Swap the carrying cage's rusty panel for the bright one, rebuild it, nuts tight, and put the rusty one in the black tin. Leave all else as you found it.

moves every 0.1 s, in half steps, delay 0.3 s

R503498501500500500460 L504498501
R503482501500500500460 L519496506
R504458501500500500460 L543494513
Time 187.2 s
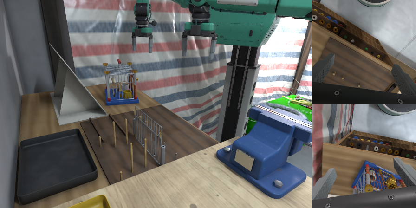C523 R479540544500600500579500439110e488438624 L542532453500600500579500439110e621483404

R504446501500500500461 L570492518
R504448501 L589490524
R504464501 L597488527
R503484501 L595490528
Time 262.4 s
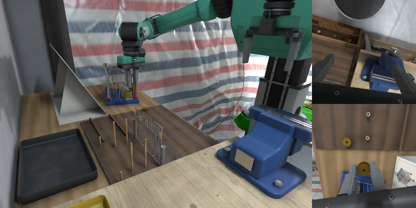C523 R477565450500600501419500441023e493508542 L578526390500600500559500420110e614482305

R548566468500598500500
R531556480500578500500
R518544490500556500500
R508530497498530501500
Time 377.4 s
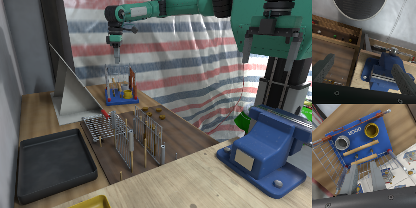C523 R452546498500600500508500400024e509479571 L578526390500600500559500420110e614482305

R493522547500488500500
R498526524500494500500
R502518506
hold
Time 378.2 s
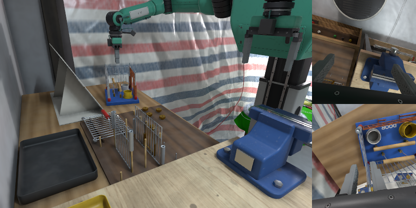C523 R447551520500600500527500404024e517474578 L578526390500600500559500420110e614482304

hold
R503496497
hold
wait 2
R503518501
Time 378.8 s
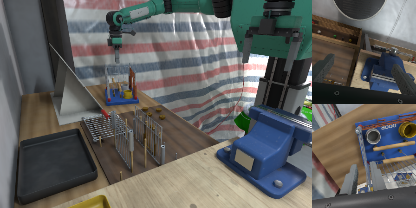C523 R447551520500600500527500404024e517474578 L578526390500600500559500420110e614482305

R503538501
R504548501
R504548499
R504544499500500500500
R504536499
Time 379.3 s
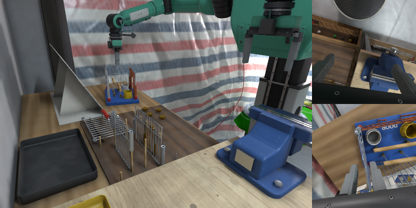C523 R447556520500600501527501404024e516475577 L578526390500600500559500420110e614482305

R503518501
R503504501
hold
hold
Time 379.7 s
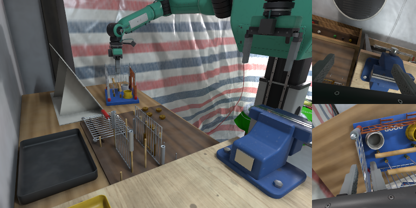C523 R447566520500600501527500404024e514477576 L578526390500600500559500420110e614482304

R502496499500500500476
hold
hold
hold
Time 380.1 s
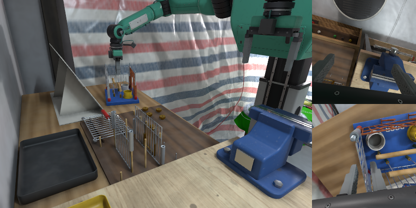C523 R448567520500600501527501404024e514477576 L578526390500600500559500420110e614482304

hold
hold
R504466499
R504434499
R504408499
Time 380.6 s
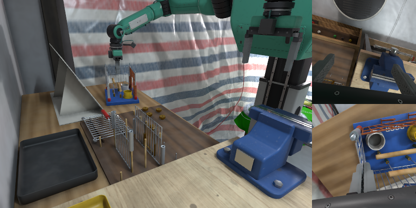C523 R447566520500600501527500404002e514477575 L578526390500600500559500420110e614482305

R504396499
R502392499
R502392499
R502392499
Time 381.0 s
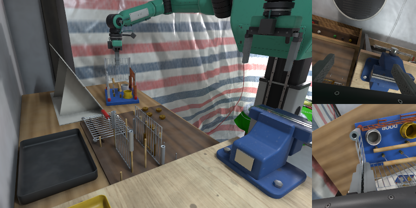C523 R447551520500600501527501404002e517474577 L578526390500600500559500420110e614482304

R501398497
R504418492
R507440483502504499500
R514460457502512499500
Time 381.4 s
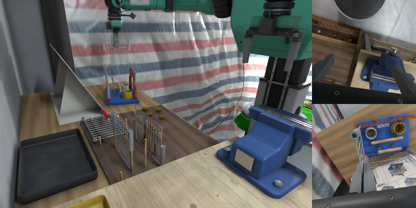C523 R447528520500600500527500404002e519472579 L578526390500600500559500420110e614482304

R522480431500518500500
R526496412501522502500
R530506398500524500500e449522458
R532510393498526501500e447520453
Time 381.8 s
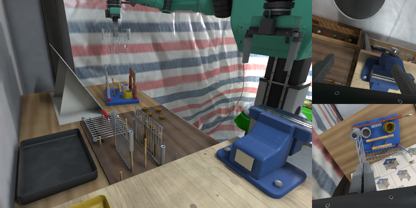C523 R449517513501600501521501402002e516473577 L578526390500600500559500420110e614482305

R531510396498526501500e448520448
R531510400500526500500e448524444
R531508396500526500500e446522436
R533510395498526501500
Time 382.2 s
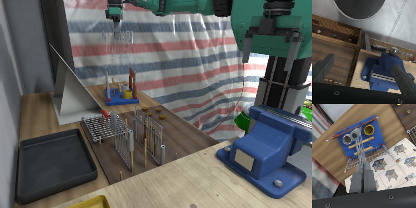C523 R455519491500600501502501400002e507478569 L578526390500600500559500420110e614481305

R531510396498528501500
R531510396500528500500
R532510398500526500500
R533510395498526501500
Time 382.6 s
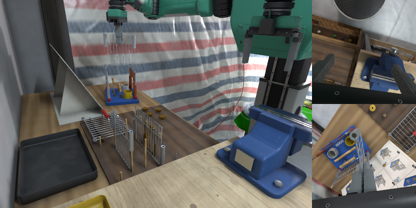C523 R461521468500600500482500402002e496482556 L578526390500600500559500420110e614482305

R531510396498526501500
R530508398500526500500
R532508398500526500500
R531510396498526501500e477508400
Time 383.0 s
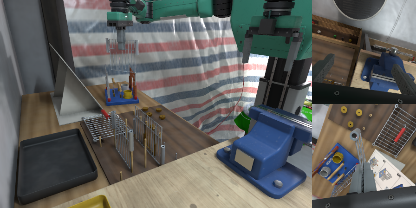C523 R467524445500600500462501407002e486487537 L578526390500600500559500420110e614482305

R532510398499526503500e484508400
R532510398499526503500e489512398
R530510398498526501500
R529510396498528501500
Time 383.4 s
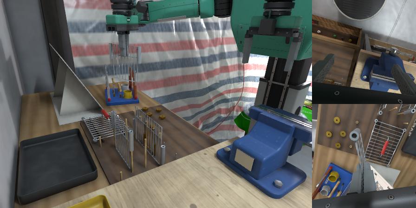C523 R473527423501600500444501417002e480491516 L578526390500600500559500420110e614482305

R529510396498526501500
R532510398498526501500
R531510400498526501500
R528516405498524501500
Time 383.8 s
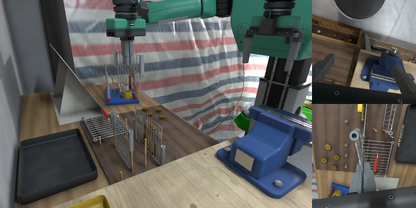C523 R479530400500600500428500430002e478493494 L578526390500600500559500420110e614482305

R524522417498522501500
R516534448498514501500
R508546476500506500500
R502566495
